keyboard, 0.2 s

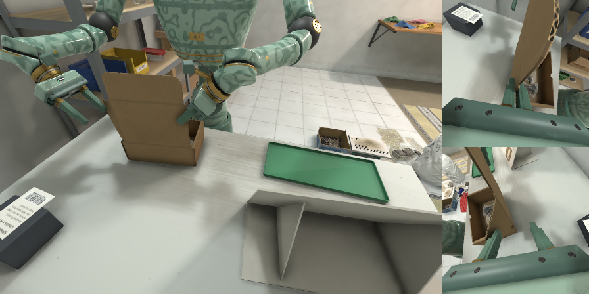R -362 312 490, 67 71 -22, -31 -1 -95, 60. L -102 309 467, -70 71 10, 14 0 99, 5. Base. Camera 1297, 1 66 75, 100 -1 0

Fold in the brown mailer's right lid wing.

R> d21 w6 q7 L> x5
